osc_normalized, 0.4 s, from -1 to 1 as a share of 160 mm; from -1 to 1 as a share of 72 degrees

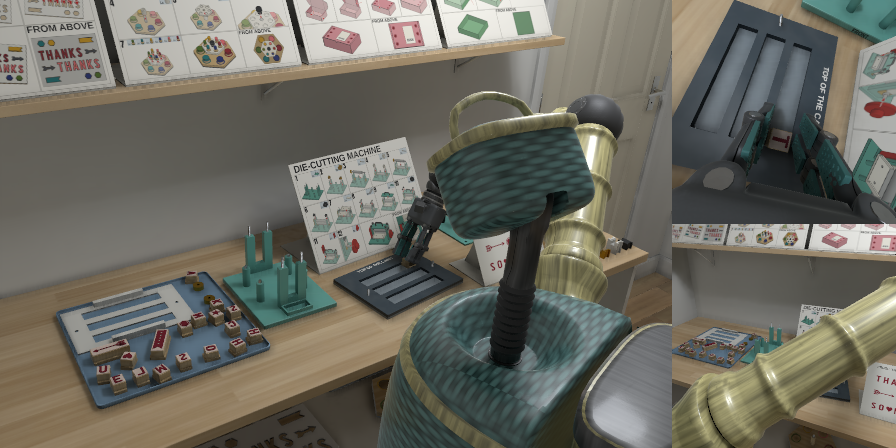R 629 -636 52, 7 52 -85, 99 -15 -1, 36. Camera -225 672 914, 58 -68 -45, -75 -66 3

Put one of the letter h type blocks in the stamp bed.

[-0.013, 0.068, 0.249, 0.002, 0.000, 0.026, 0.36]
